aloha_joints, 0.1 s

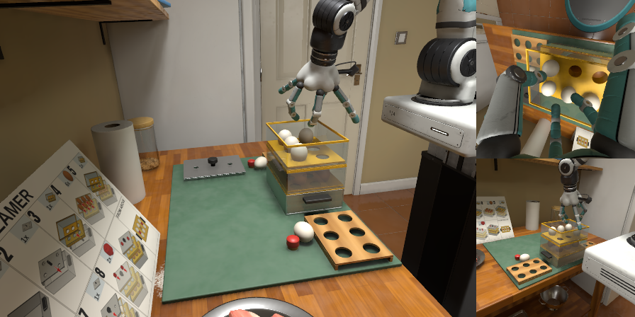R joints -9 -1 131 -24 53 -18, 435 -20 242, 4 -32 -94, 73 65 -19, 58, tips 0 -37 146, 112 -36 129, 22 30 146, -22 30 147, -113 -37 129. Torso joints 773. Base. Camera 751 756 459, -14 -91 -38, -99 16 -4
[-0.163, -0.011, 2.288, -0.424, 0.918, -0.321, 0.37, 0.000, -0.037, 0.146, 0.112, -0.036, 0.129, 0.022, 0.030, 0.146, -0.022, 0.030, 0.147, -0.113, -0.037, 0.129, 0.773, 0.000, 0.000, 0.000]

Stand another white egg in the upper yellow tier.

[-0.197, 0.018, 2.228, -0.387, 0.978, -0.165, 0.38, 0.000, -0.037, 0.146, 0.112, -0.036, 0.129, 0.022, 0.031, 0.146, -0.021, 0.030, 0.147, -0.113, -0.037, 0.130, 0.773, 0.000, 0.000, 0.000]
